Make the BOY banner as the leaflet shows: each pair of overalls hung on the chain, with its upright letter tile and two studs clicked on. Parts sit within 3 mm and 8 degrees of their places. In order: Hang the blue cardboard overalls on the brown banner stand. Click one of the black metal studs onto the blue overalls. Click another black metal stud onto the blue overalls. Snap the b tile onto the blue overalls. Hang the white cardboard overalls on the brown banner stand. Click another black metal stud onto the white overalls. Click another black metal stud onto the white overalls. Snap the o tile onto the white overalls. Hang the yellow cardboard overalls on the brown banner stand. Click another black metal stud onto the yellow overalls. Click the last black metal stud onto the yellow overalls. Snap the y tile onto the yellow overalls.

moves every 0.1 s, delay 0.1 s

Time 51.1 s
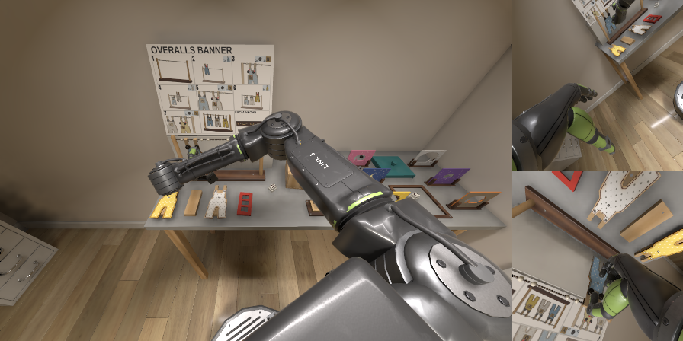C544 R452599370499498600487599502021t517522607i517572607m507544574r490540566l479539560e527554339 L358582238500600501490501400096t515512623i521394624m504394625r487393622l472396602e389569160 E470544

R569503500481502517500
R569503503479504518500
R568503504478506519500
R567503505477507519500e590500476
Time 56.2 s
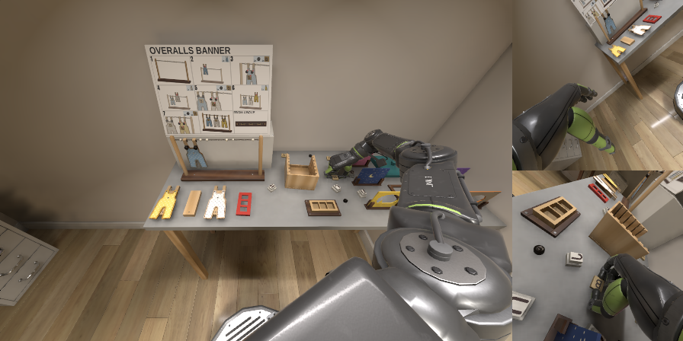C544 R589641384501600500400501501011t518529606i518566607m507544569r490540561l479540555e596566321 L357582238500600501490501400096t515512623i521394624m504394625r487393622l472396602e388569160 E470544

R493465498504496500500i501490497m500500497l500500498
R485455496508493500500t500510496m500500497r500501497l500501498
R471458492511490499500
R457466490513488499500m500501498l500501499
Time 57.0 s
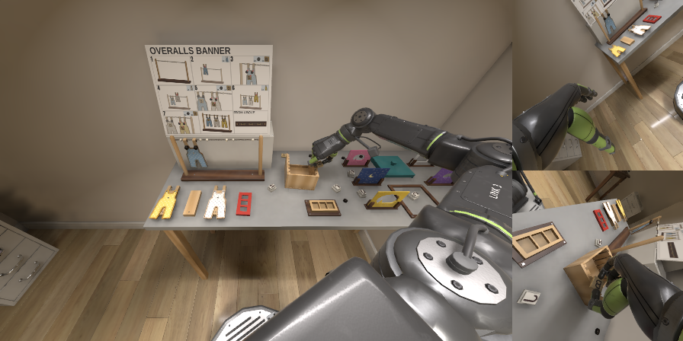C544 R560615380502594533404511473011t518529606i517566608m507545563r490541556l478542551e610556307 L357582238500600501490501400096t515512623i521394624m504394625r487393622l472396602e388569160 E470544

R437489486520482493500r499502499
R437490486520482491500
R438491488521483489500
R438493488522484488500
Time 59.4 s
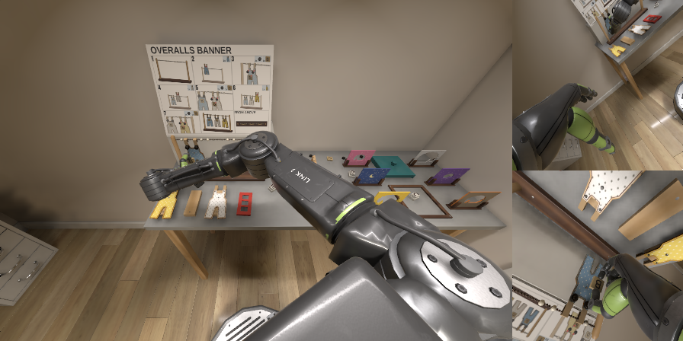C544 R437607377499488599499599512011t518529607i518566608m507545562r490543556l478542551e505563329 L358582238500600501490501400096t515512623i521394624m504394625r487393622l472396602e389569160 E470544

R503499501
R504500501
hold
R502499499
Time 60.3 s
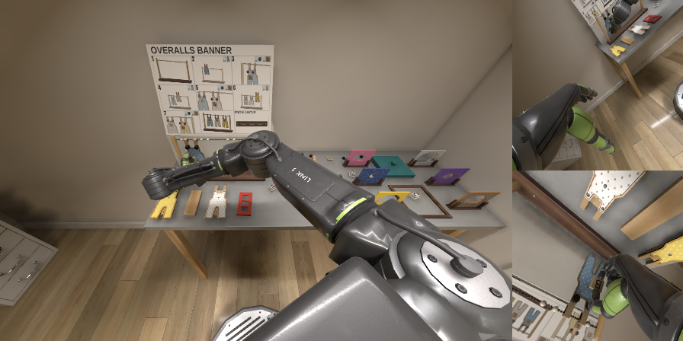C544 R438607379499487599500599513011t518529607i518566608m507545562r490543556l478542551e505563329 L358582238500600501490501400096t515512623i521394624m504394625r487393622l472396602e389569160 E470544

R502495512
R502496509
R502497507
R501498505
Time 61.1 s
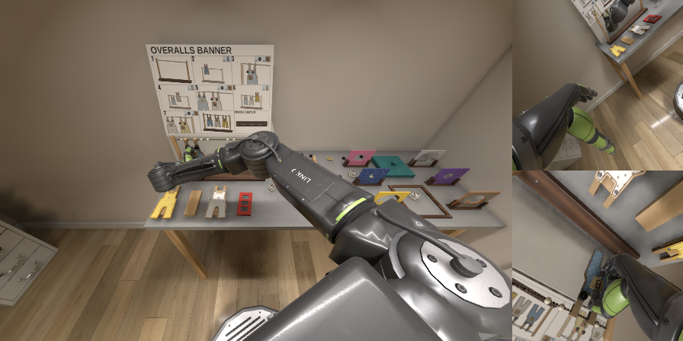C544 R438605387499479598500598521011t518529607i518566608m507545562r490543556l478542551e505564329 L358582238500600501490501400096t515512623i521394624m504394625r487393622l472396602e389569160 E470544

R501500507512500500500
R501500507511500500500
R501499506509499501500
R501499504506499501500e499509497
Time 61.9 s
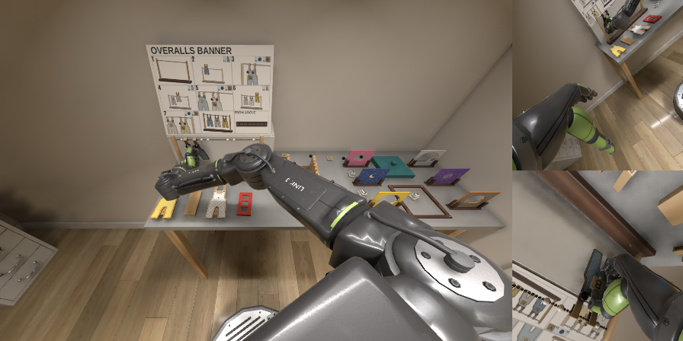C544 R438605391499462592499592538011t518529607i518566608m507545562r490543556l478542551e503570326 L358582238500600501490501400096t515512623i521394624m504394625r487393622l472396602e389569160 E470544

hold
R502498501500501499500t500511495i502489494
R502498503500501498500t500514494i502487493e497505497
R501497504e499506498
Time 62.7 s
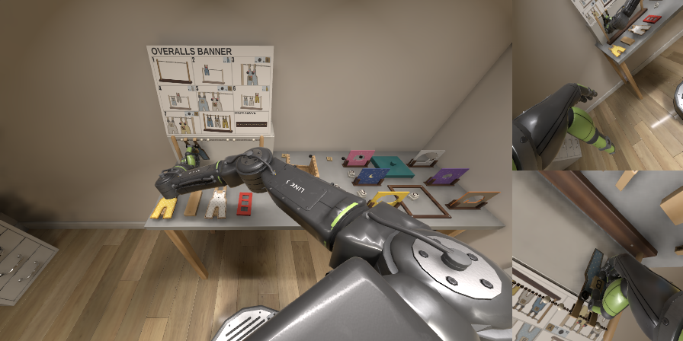C544 R438605392499462593501593538012t518529605i518566607m507545562r490543556l478542551e503572326 L358582239500600501490501400096t515512623i521394624m504394625r487393622l472396602e389569161 E470544

R502495510t501514495i502487495
R502496505
R503498499
R503500496
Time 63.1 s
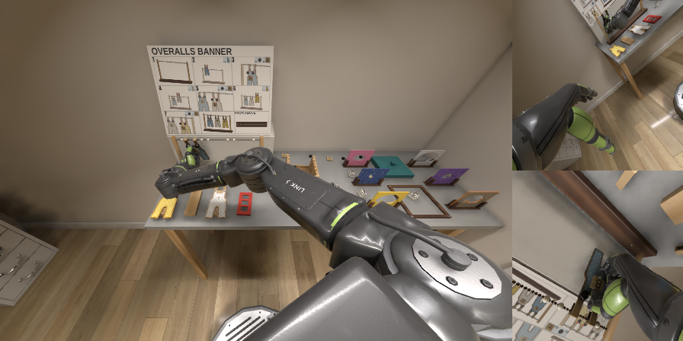C544 R438605392499462593501593538011t518529605i519566607m507545562r490543556l478542551e503572326 L358582239500600501490501400096t515512623i521394624m504394625r487393622l472396602e389569161 E470544

R502501493
R502501493
hold
hold
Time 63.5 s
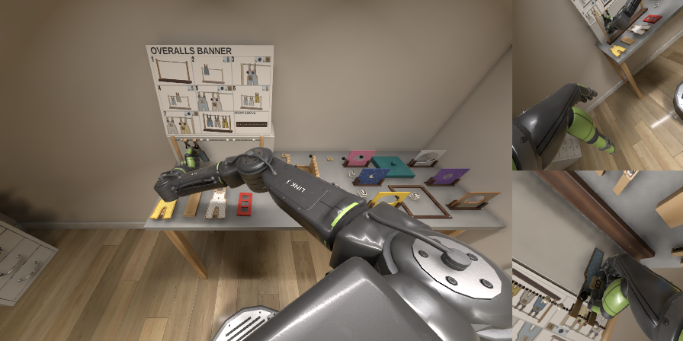C544 R438605390499462593501593538011t518529607i519565608m507545562r490543556l478542551e503572326 L358582238500600501490501400096t515512623i521394624m504394625r487393622l472396602e389569160 E470544

hold
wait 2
R501499498
R500499498t501515492
hold
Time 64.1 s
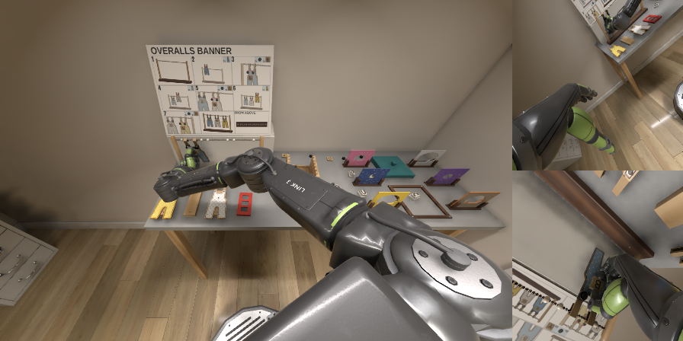C544 R438606389499462593502593538011t518529607i519565608m507545562r490543556l478542551e503572326 L358582238500600501490501400096t515512623i521394624m504394625r487393622l472396602e389569160 E470544

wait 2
R502498499
R502497499
R504497500
R505498500
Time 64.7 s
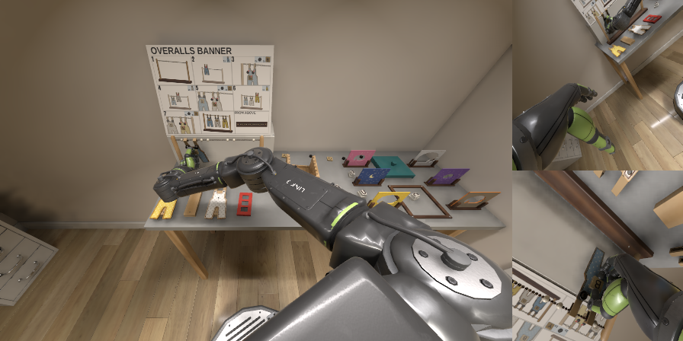C544 R438605389499462593502593538011t519529607i519565608m507545562r490543556l478542551e504572326 L358582238500600501490501400096t515512623i521394624m504394625r487393622l472396602e389569160 E470544

R505499500
hold
hold
hold
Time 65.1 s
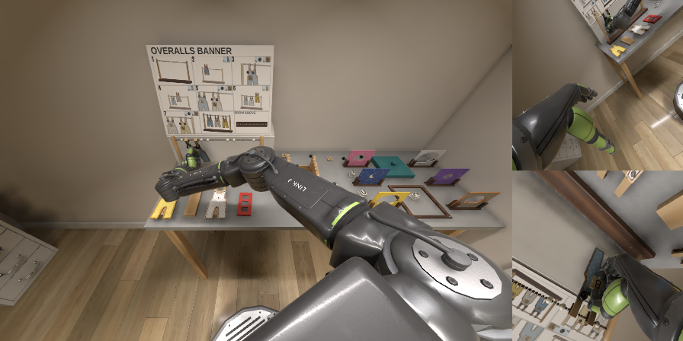C544 R439605389499462593502593538011t518529607i519565608m507545562r490543556l478542551e504572327 L358582238500600501490501400096t515512623i521394624m504394625r487393622l472396602e389569160 E470544

Rt500508497i500493497
Rt499500500i500499500
Rt500498500i500502500
Rt500495500i501504500
Ri500504500
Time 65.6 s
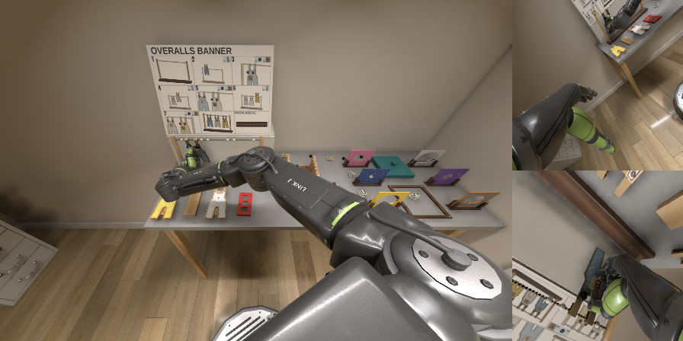C544 R439605389499462593502593538013t518528607i518566608m507545562r490543556l478542551e504572327 L358582238500600501490501400096t515512623i521394624m504394625r487393622l472396602e389569160 E470544

hold
Rt499499500i499501500m500499504r500498504l501498502
Rm500498507l500499503
R502499498498500500500i499500500m500499508r500498507l501498506
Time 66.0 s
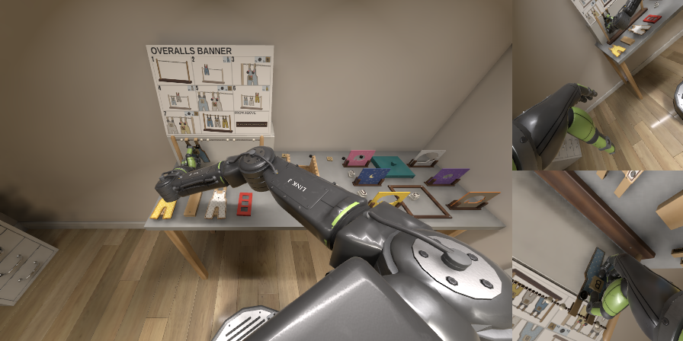C544 R439605389499462592502592538018t518524607i518570608m507545563r490543557l478541551e504572327 L358582238500600501490501400096t515512623i521394624m504394625r487393622l472396602e389569160 E470544

R502499496494500500500m500500506r500500504l500499504
R502498494492500500500m500500504r500500503
R502497493491501500500r500500502l500500502
R501497494490501500500
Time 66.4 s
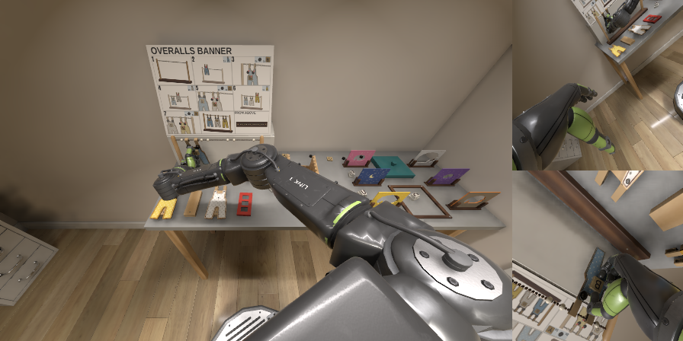C544 R439606388499469595502595531018t517524607i517570608m507543572r490541563l478540557e506571328 L358582238500600501490501400096t515512623i521394624m504394625r487393622l472396602e389569160 E470544

R501498493489500500500r500500502
R502498492490500500500m500500501l501500501
R502497492493500500500r500499501
R502498490496500500500
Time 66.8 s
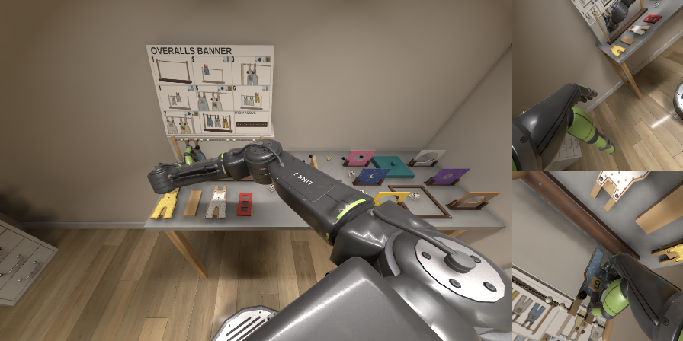C544 R439606385499484599502599516018t517524607i517570608m507543573r490541565l478539559e507568329 L358582238500600501490501400096t515512623i521394624m504394625r487393622l472396602e389569160 E470544

R501500487
R501500488
hold
hold
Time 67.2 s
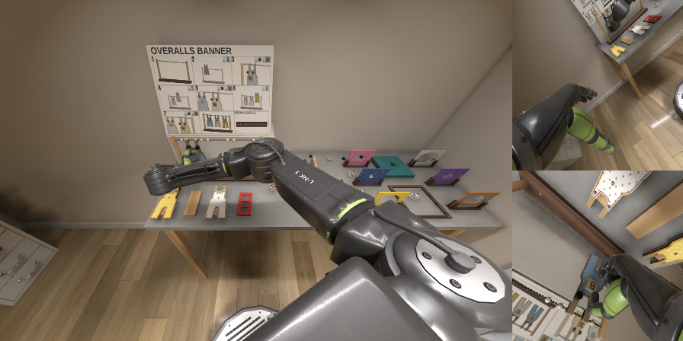C544 R439606380499488599502599512018t517524607i517570608m507543574r490540566l479539559e508568330 L358582238500600501490501400096t515512623i521394624m504394625r487393622l472396602e389569160 E470544

hold
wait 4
Rt500500501i499501502m500500501
Rt500495508i499509510m499501512r500500503l500499501
Rt502482516i500522517m498511532r499502527l501497514
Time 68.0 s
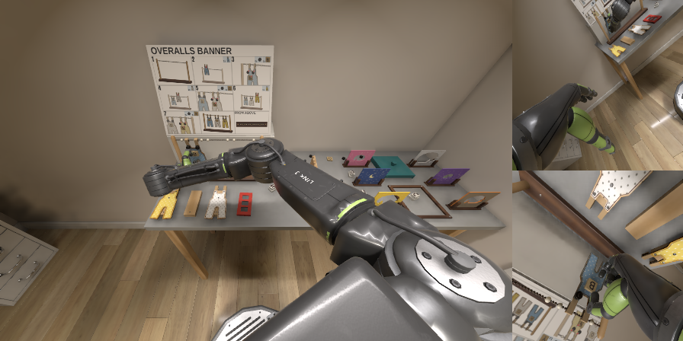C544 R439606380499488599502599512019t517523608i517571610m507543575r490540566l479539559e508568330 L358582238500600501490501400096t515512623i521394624m504394625r487393622l472396602e389569160 E470544

Rt499471515i502527513m498540546r497528552l499509538
Rt500472507i504521505m498559536r497557549l495542546
Rt497483500i504509500m500549516r499555525l491561528
Ri503506499m500522501r500534504l494552503
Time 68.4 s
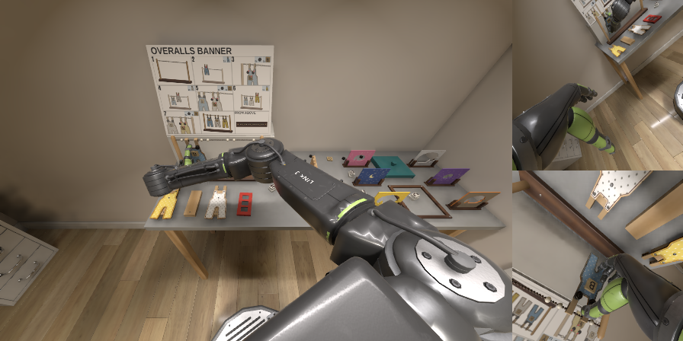C544 R439606380499488599502599512080t517495625i518600625m504581624r488567619l477550600e508568330 L358582238500600501490501400096t515512623i521394624m504394625r487393622l472396602e389569160 E470544

Rt498497499m500508499r501515498l499523494
Rr500510499l500510495
Rt500504501i500497501m500497500r500501499l500499500
R502499495499500501500t500516501i500484501m500488500r500489500l500489504
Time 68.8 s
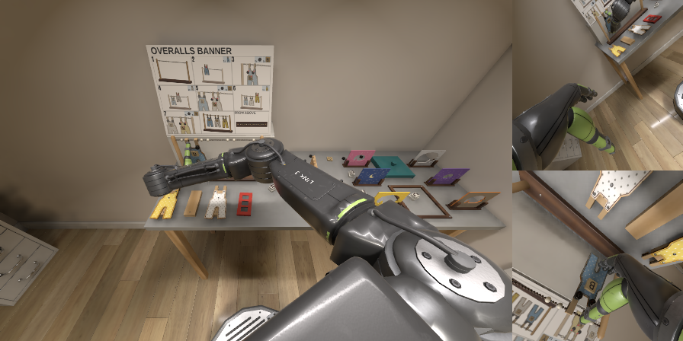C544 R439606380499488599502599512096t515488623i521606624m504606625r488604622l472600605e508568330 L358582238500600501490501400096t515512623i521394624m504394625r487393622l472396602e389569160 E470544

R502499488498500503500m500488500r500489500l500493503
R504499481490500509500t500512500i500490500m500488500r500489500l500493503
R506500476481500517500t500502500i500501500m500498500r500493500
R512502477474502524500t500511500i500494500m500495500r500494500l501496501
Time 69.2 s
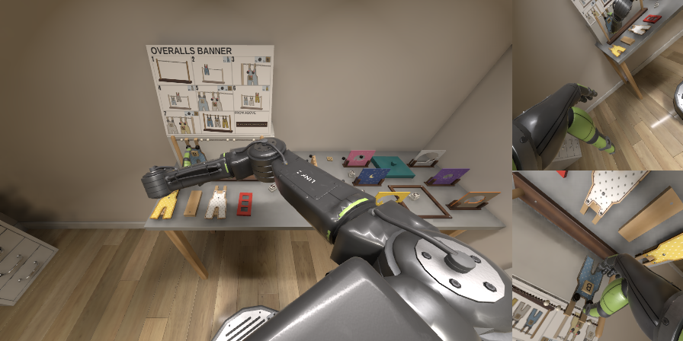C544 R440606374500499600492600501070t515505624i521590626m504590625r488591622l472591608e514568333 L358582238500600501490501400096t515512623i521394624m504394625r487393622l472396602e389569160 E470544

R516504480470505528500t500502500i500501500m500499500e540508514
R519505484468509528500t500510500i500496500m500497500
R520506488467512527500t500497500i500499500m500498500
R520507491467515525500
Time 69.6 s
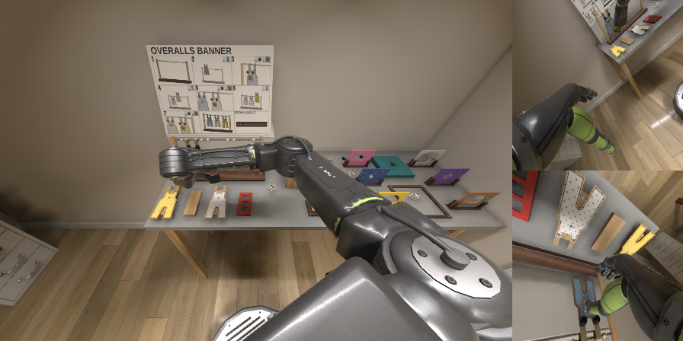C544 R445610366500537593457584466063t515510625i521588626m504589625r488587622l473588609e527572337 L358582238500600501490501400096t515512623i521394624m504394625r487393622l472396602e389569160 E470544

R520507493468518524500
R520508494468521521500m500499500
R521510495467524518500
R520512495468526515500
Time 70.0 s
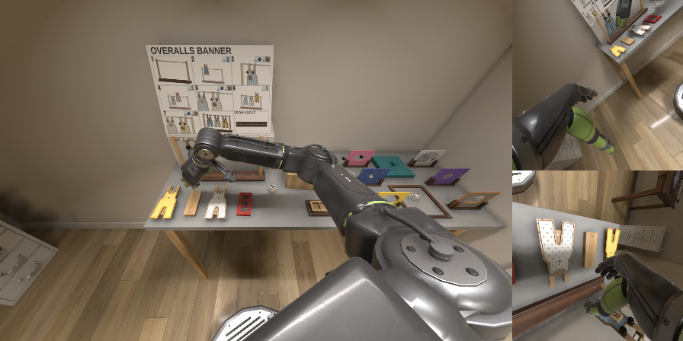C544 R453615361500577563422539452064t515507625i521587626m504587625r488587622l473588609e544580337 L358582238500600501490501400096t515512623i521394624m504394625r487393622l472396602e389569160 E470544

R520515495469527512500
R517518496470526508500
R513521497473524505500
R509520498481517503500
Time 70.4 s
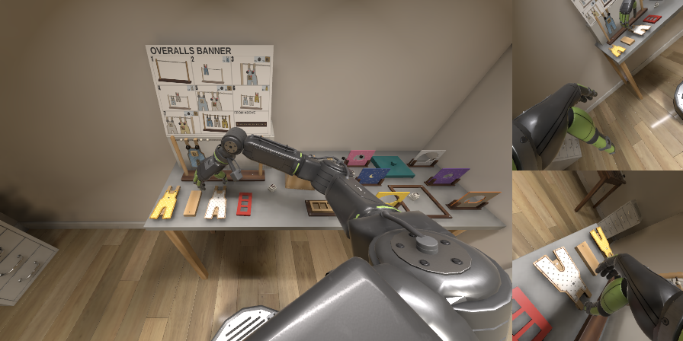C544 R462624357500599514402503482064t515507625i521587626m504586625r488587622l473588609e555590332 L358582238500600501490501400096t515512623i521394624m504394625r487393622l472396602e388569160 E470544

R504516499490509501500
R502510500496504500500
R501503500
hold
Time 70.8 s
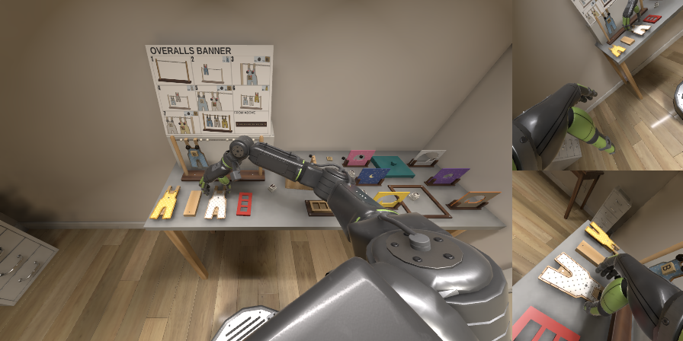C544 R463630356499600500400499496064t515507625i521587626m504586625r488587622l473588609e556593330 L358582238500600501490501400096t515512623i521394624m504394625r487393622l472396602e388569160 E470544

hold
R501503500500500499500
R501507500
R501509499
R501509499500499500500
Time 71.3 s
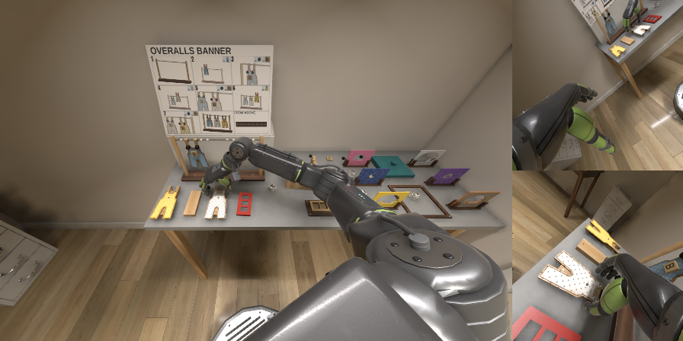C544 R463632357500600500400500496064t515507625i521587626m504586625r488587622l473588609e555593330 L358582238500600501490501400096t515512623i521394624m504394625r487393622l472396602e388569160 E470544

R501507499
R501504500
hold
hold
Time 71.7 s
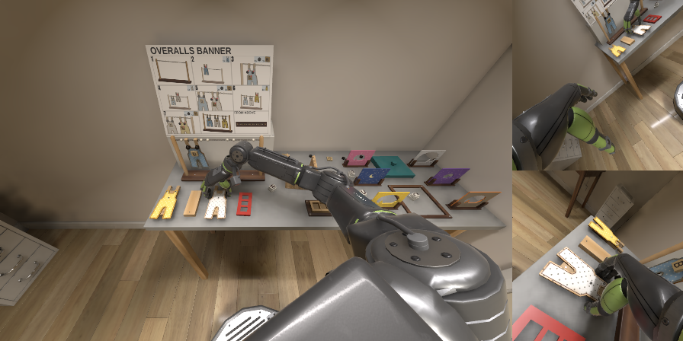C544 R463636357501600500400501495064t515507625i521587626m504586625r488587622l473588609e555595329 L358582238500600501490501400096t515512623i521394624m504394625r487393622l472396602e388569160 E470544

R501499499
hold
Rt500505500i500495500m500494500r500495500l500493500
Rt500512500i500489500m500488500r500489500l500487500
Ri500489500m500488500r500488500l500489500
Rt500509500i500495500m500495500r500495500
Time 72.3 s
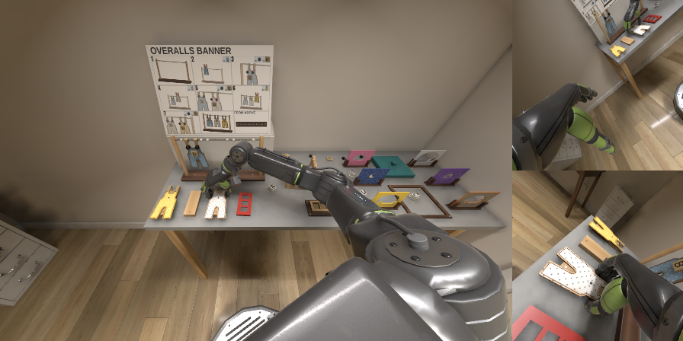C544 R463636356501600500400501495053t515512625i521581626m504580625r488581622l473581609e555595329 L358582238500600501490501400096t515512623i521394624m504394625r487393622l472396602e388569160 E470544

Rt500500499m500500499r500495500l500497500
Rt500504499i500497499m500500499
Rt500509499i500495499m500498499
Rt500512499i500495499m500497500r500498499
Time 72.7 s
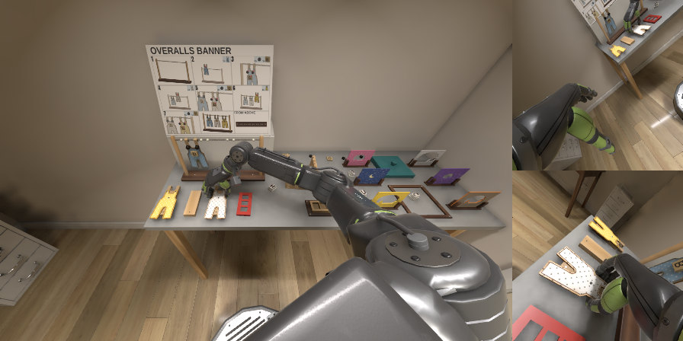C544 R463636356501600500400501495046t515515624i521576625m504576625r488574622l473574609e555595329 L358582238500600501490501400096t515512623i521394624m504394625r487393622l472396602e388569160 E470544

R502497500t500513499i500494500m500496500l500499500
R502490500t500512498i500493499l500498500
R501479499502500500500m500496499e502490506
R501466499509500500500r500499500e506484508
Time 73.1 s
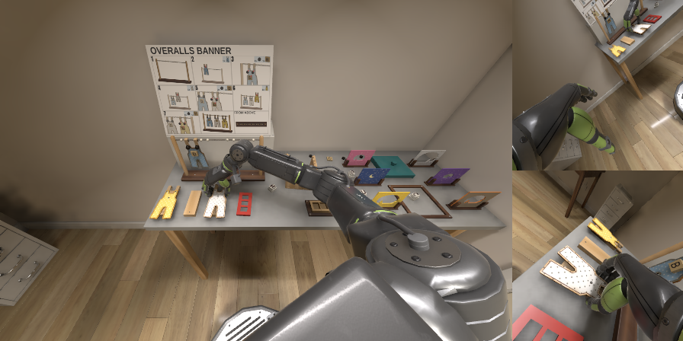C544 R463633356500600500400500495044t516517624i521576625m504575625r488574622l473573609e555594330 L358582238500600501490501400096t515512623i521394624m504394625r487393622l472396602e388569160 E470544

R501456499519500500500
R501456500531500501500
R502461501540500501500
R501464504544499501500
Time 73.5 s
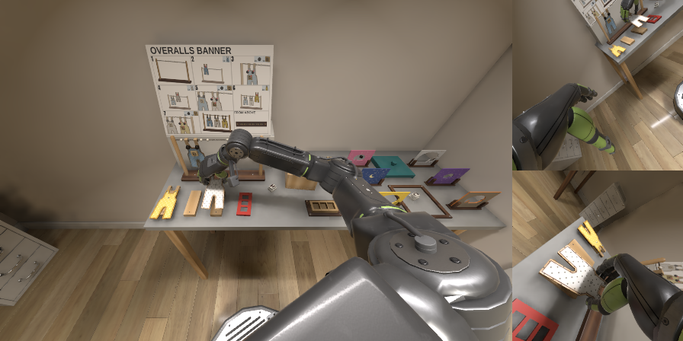C544 R463613359500590544400502496044t516516624i521575625m504575625r488574622l473572609e560586333 L358582238500600501490501400096t515512623i521394624m504394625r487393622l472396602e388569160 E470544

R501468509545499500500
R502474517546500501500
R502479524546500501500
R502485529542500501500
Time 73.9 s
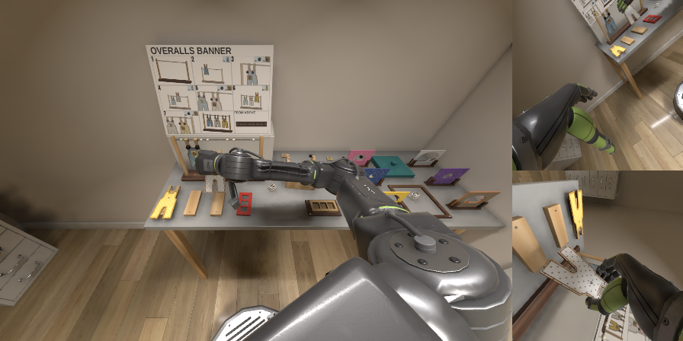C544 R463600366500548587400504498043t516516624i521575625m504575625r488574622l473572609e561587332 L358582238500600501490501400096t515512623i521394624m504394625r487393622l472396602e388569160 E470544

R501491532537500500500
R501497528525500500500
R501500521512499500500
R502499512t498511499i500496500m500496500r500496499l500498500
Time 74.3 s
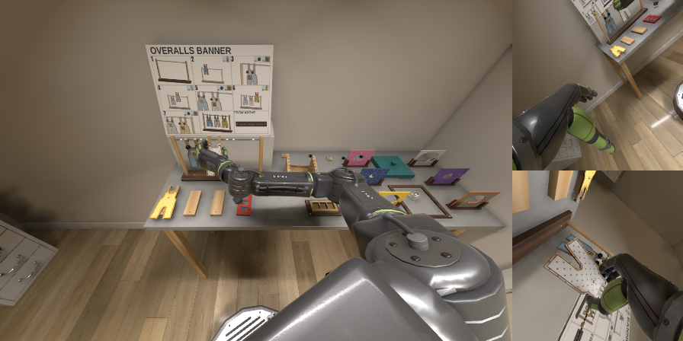C544 R463595379500505600400504500039t516519624i521573625m504573625r487575622l473572609e563593329 L358582238500600501490501400096t515512623i521394624m504394625r487393622l472396602e388569160 E470544

hold
hold
Rt499511498m500498499
R501500501501502499500t499509499i500498500m500499500r501497500
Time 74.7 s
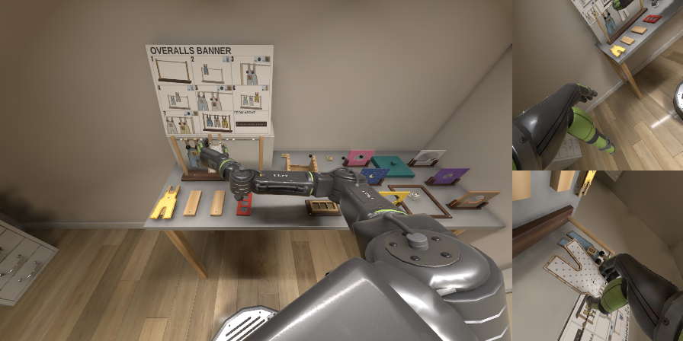C544 R464595381499503600400504499038t515518625i521572625m504572625r487575622l473570609e564593329 L358582238500600501490501400096t515512623i521394624m504394625r487393622l472396602e388569160 E470544

R501501503505510497500t499508499e483505501
R500501505508516496500i500498500
R501501506506512497500t498507499i500498500m500499499
R503502505t498506499i500499500r500497499
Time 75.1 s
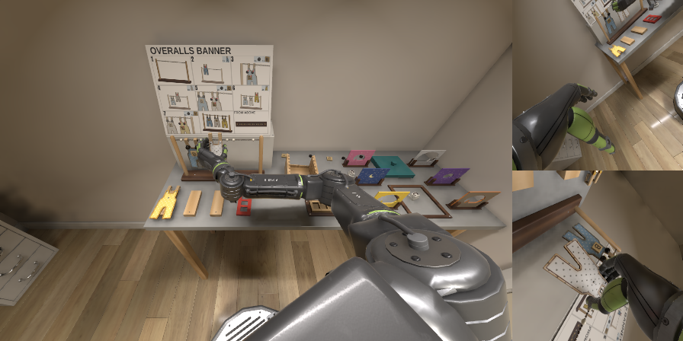C544 R464596383516495599402509516039t515518625i521573625m504572625r488575622l473570609e556595329 L358582238500600501490501400096t515512623i521394624m504394625r487393622l472396602e389569160 E470544

R504502505t498505499
R504503505r500499500
R503506504500501500500t499508499i500498500
R503508504t500510499i500497500
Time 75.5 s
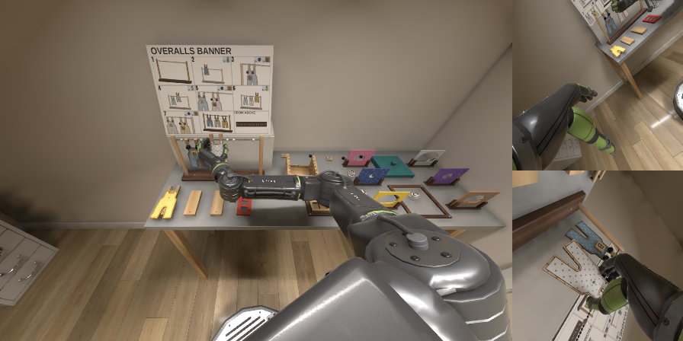C544 R464597384516494599402509516040t515518624i521573625m504572625r487575621l473570609e556596329 L358582239500600501490501400096t515512623i521394624m504394625r487393622l472396602e388569161 E470544

R502510503t500511498
R502509502t499510498i500497499
R502509501t499508499
R502510501t501507499r501499500
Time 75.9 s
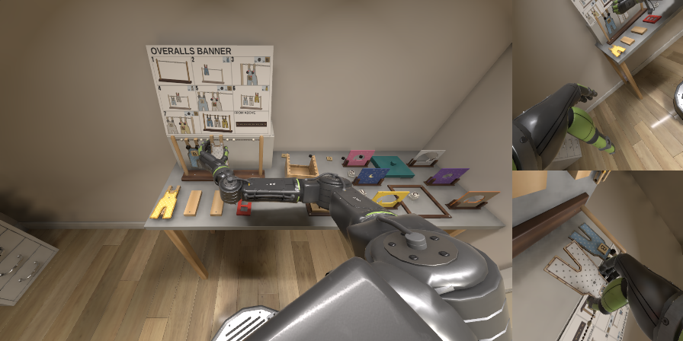C544 R465599384517493598402508517039t513519624i520573625m504572625r487576621l473570609e556597328 L358582239500600501490501400096t515512623i521394624m504394625r487393622l472396602e388569161 E470544

R501508499t503508499r501497500
R501507497t504509499i501494500m500498500
Rt504510498i501494499r500498500
Rr500497499
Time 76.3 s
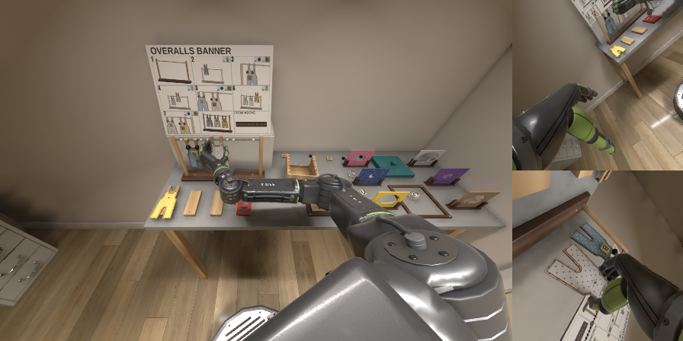C544 R465600384517493598402508518039t513519624i519574625m504571625r488575622l473570609e556598328 L358582239500600501490501400096t515512623i521394624m504394625r487393622l472396602e388569160 E470544

Rt504509499
R502503498
R502499499t504510499r500498500
R502497499i502495500
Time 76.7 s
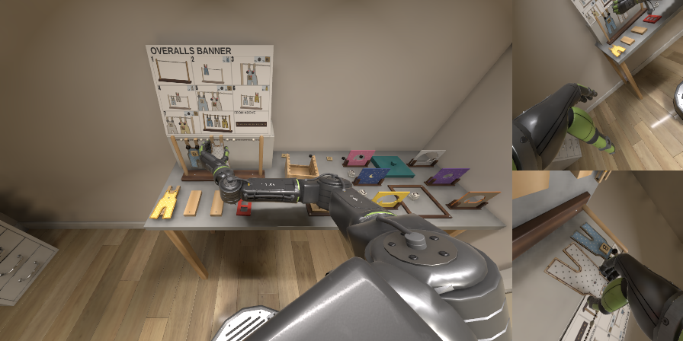C544 R465599384517494598402508518037t514519624i519573625m504570625r488574621l473570609e556597328 L358582238500600501490501400096t515512623i521394624m504394625r487393622l472396602e388569160 E470544

R502496500t503509499
R502497503t501507499i501496500
R502497505t501503499i500497500m500501500r499499500
Ri500498500r499500500l499500500
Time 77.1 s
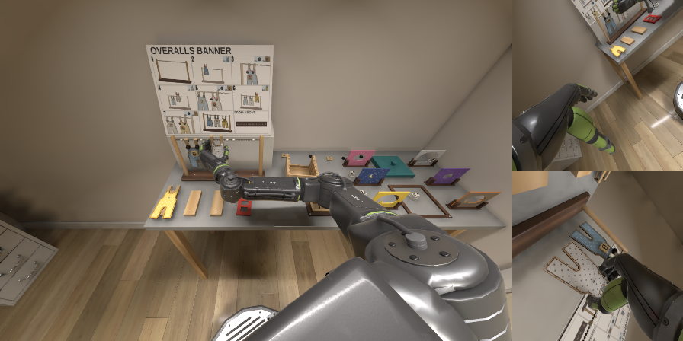C544 R465599385517494598402509517037t516520624i521574625m504570625r488573621l473570609e556597328 L358582238500600501490501400096t515512623i521394624m504394625r487393622l472396602e388569160 E470544

R503497504
Rt500507499i501496499
Rt500510499i501495499m500499500
R503497502t500511499
